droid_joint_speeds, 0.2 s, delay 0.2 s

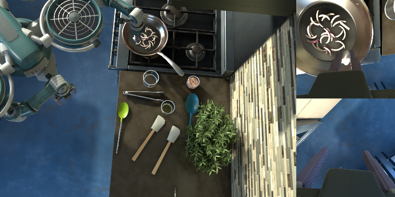R joints 91 4 -76 91 -88 104 -92, 294 23 158, 0 0 -100, 0 -100 0, 80. L joints 38 91 -28 81 87 -96 31, 267 509 134, 6 4 -100, 65 -76 1, 17. Torso joints 613. Camera 797 -48 1703, -15 23 -96, 66 74 8

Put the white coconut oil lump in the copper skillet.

[0.00, -0.01, 0.00, 0.00, 0.00, 0.00, 0.00, 0.00, -0.10, 0.11, -0.56, 0.12, 0.18, 0.64, -0.06, 0.79, 0.000]
